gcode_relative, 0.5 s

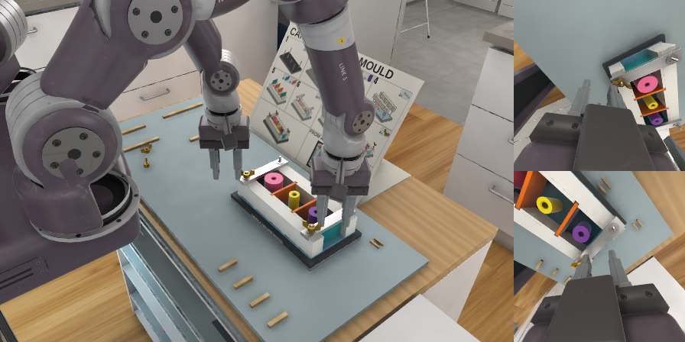R 457 -246 108, 0 1 -100, 79 -61 0, 34. L 380 -14 109, 1 0 -100, 79 -61 1, 34. Base. Camera -27 -658 687, 48 64 -61, 80 -60 0

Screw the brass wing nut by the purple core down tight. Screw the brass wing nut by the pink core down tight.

T1 G91 G1 X-33.9 Y-3.8 Z-0.8 A-0.1 B0.1 C10.4 S34.2
T2 G91 G1 X34.1 Y3.7 Z-0.1 A0.0 B0.2 C10.5 S33.6
